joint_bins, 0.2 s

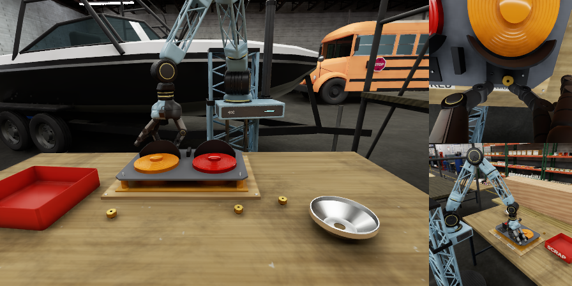R joints 20 27 -29 127 25 32 30, 421 -357 72, 1 0 -100, -13 -99 0, 30, tips 0 -26 175, 30 121 160, 0 27 178, -30 121 160. Torso joints 528. Base. Camera 1264 -261 341, -95 10 -31, 11 99 -1

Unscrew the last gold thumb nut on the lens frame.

126 131 128 122 128 131 131 47 128 128 128 128 128 128 128 127 128 128 128 128 128 128 128 128
